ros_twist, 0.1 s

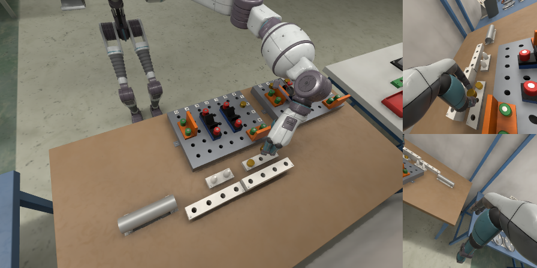R 543 -404 315, 0 0 -100, 100 0 0, 119, tips 21 -14 152, 30 130 154, 6 130 155. L 995 349 96, 2 -2 -100, -64 77 -3, 9, tips 21 -36 153, 24 -78 154, 9 -54 82. Base. Camera 1169 -41 674, -45 27 -85, 38 92 9

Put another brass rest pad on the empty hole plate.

right_twist: {linear: {x: 0.000, y: 0.000, z: 0.000}, angular: {x: 0.00, y: 0.00, z: 0.00}}
right_gripper: {position: 0.119}
right_thumb: {thumb_x: 0.000, thumb_y: 0.000, thumb_z: 0.000}
right_index: {index_x: 0.000, index_y: 0.000, index_z: 0.000}
right_middle: {middle_x: 0.000, middle_y: 0.000, middle_z: 0.000}
left_twist: {linear: {x: -0.111, y: -0.038, z: 0.181}, angular: {x: 0.05, y: 0.00, z: -0.04}}
left_gripper: {position: 0.000}
left_thumb: {thumb_x: 0.000, thumb_y: 0.000, thumb_z: 0.000}
left_index: {index_x: 0.000, index_y: 0.000, index_z: 0.000}
left_middle: {middle_x: 0.000, middle_y: -0.011, middle_z: -0.013}
cmd_vel: {linear: {x: 0.000, y: 0.000}, angular: {z: 0.00}}
